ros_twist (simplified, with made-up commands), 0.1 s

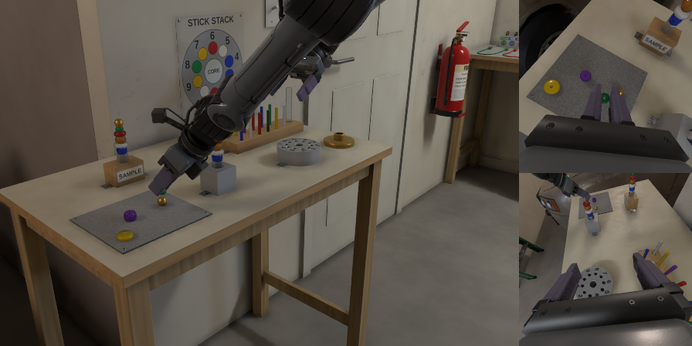R 442 -74 171, 17 81 -57, 98 -21 -1, 94. L 475 408 67, 65 10 -75, 16 -99 0, 18. Base. Camera -189 1100 469, 48 -79 -37, -85 -52 -1

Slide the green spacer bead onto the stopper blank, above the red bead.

right_twist: {linear: {x: 0.000, y: 0.000, z: 0.000}, angular: {x: 0.00, y: 0.00, z: 0.00}}
right_gripper: {position: 0.094}
left_twist: {linear: {x: -0.011, y: -0.139, z: 0.152}, angular: {x: 0.01, y: 0.00, z: -0.37}}
left_gripper: {position: 0.010}
cmd_vel: {linear: {x: 0.000, y: 0.000}, angular: {z: 0.00}}
